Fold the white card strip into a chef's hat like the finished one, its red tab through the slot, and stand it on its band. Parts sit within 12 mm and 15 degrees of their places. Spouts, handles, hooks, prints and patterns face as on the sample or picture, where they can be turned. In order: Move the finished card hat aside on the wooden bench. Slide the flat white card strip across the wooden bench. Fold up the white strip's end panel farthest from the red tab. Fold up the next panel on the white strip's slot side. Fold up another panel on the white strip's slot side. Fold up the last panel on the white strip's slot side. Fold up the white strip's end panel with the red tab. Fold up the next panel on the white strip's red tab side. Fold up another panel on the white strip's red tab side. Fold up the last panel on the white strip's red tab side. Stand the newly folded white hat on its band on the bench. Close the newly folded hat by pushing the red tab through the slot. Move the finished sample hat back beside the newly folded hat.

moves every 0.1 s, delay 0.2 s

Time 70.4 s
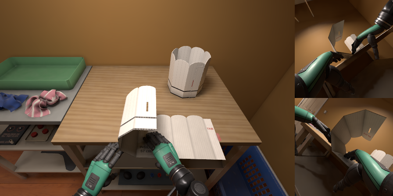C542 R502635323466574559463432564096t515488623i521603625m504606626r487607622l472605602e587601220 L472636313538558572473581448096t515512623i521394624m504394625r487393622l472396602e388583225 E500536

R500493500 L499499492e493489515
R501479500 L498498481500501500500
R514475493500501500500 L498494469500502500500
R531480482502501501500i501507499 L500489459499502500500
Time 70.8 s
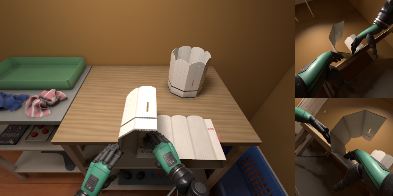C542 R502633323466574558463433564096t515488623i520596627m504606626r487607622l472605602e588600221 L471635310538558572473581448096t515512623i521394624m504394625r487393622l472396602e385579234 E500536

R542487475503501502500i501512498 L513484465498501501500
R543492474503500503500i501511497 L532482481498501502500
R542499475503500502500e453497417 L544485493497501502500
R543505474502500501500i500503499e431498420 L546490498497500501500
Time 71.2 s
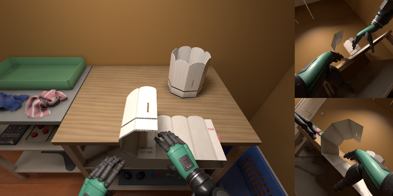C542 R516625316465571561465430562096t515488623i521602625m504606626r487607622l472605602e598593214 L475631297538560570471580447096t515512623i521394624m504394625r487393622l472396602e381574230 E500536

R546506473503501501500e438491440 L546494502497500501500
R547504473504501502500e459486461 L547495509497500501500
R549505475504500503500e478487476 L547497517497501502500e534531511
R551506479503500503500e489490486 L545498523497501502500e536529515
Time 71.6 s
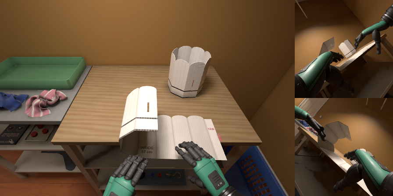C542 R534626305465568564467427559096t515488623i521604625m504606626r487607622l472605602e577590185 L494627296537564567469577444096t515512623i521394624m504394625r487393622l472396602e389585229 E500536

R552508484503500502500e496496494 L544498526497500502500e538526517
R552513488503501502500e500502502 L542498528497500502500
R550520491503501502500e503507509 L542498528497500501500
R548526493503500502500e506512515 L542498527497500501500
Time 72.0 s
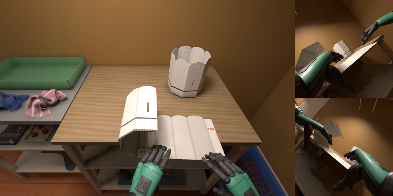C542 R555628297462564567469423555096t515488623i521605624m504606626r487607622l472605602e571586177 L513626306535568564467573440096t515512623i521394624m504394625r487393622l472396602e405597234 E500536

R539531500503500501500e507516522 L543500525497501502500
R526535511502501501500e501523530 L543504524497501502500
R513532520501502501500 L543508523498501501500
R504523524 L542512522497501501500e542500525
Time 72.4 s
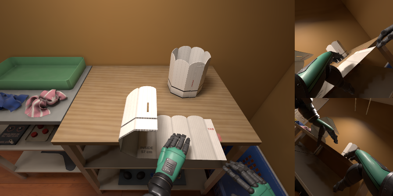C542 R571638295461560570471420552096t515488623i521605624m504606626r487607622l472605602e573590184 L529626315534571561465570438096t515512623i521394624m504394625r487393622l472396602e422604243 E500536

R501512519 L533514517e533497521
L516517509499500501500
R500501501 L502518502
L498517500
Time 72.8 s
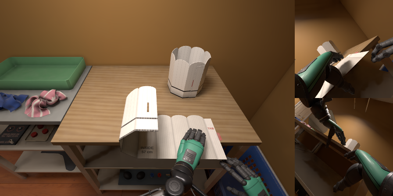C542 R575649304461558571473419552096t515488623i521605624m504606626r487607622l472605602e573598195 L547632324534574558463567436096t515512623i521394624m504394625r487393622l472396602e439605252 E500536

L499513500
L499507500
L499505500i500502501
Li500504502m500503501
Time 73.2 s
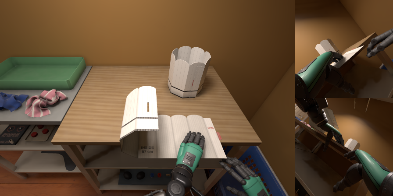C542 R575649304462559571472419552096t515488623i521605624m504606626r487607622l472605602e573598196 L547637324534574558463568436096t515512623i521392623m504391625r487393622l472396602e442605252 E500536

Lm500504501
hold
Lm500505501
Li500504501
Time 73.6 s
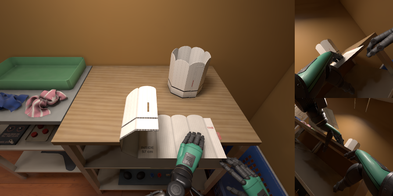C542 R575649304462559571472419552096t515488623i521605624m504606626r487607622l472605602e573598196 L547637324534573559463568436096t515512623i521393624m504391625r487393621l472396602e442605252 E500536

R501497503 Lm501506502
R502490509 Li500505502
R501485511 Lm501506502
R499482506
R498481502 Li500505501m500507501
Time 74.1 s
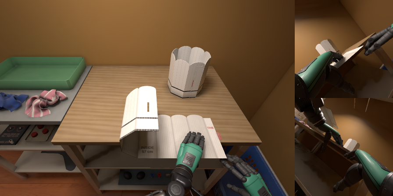C542 R575646306462559571473419552096t515488623i521605624m504606626r487607622l472605602e574598196 L547637324534573559463568436096t515512623i521393624m504392625r487393621l472396602e442605252 E500536

R499480500
R500481508e506496497 Li500505501
R498484523i500503499e510502509 Li500506502
R495488535i500505498e511507520 Li500508502m501507501
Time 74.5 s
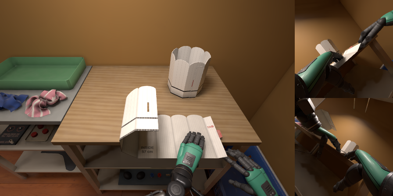C542 R575638307462559571472419552096t515488623i521602625m504606626r487607622l472605602e575596193 L547637324534573559464568437096t515512623i521394623m504393625r487393622l472396602e442605252 E500536

R493491537i500506498e509508523 Li500509503
R494493530500501499500e506506519 Li500509503
R495496518i501506498 Li500509503
R496497508 Li500510503
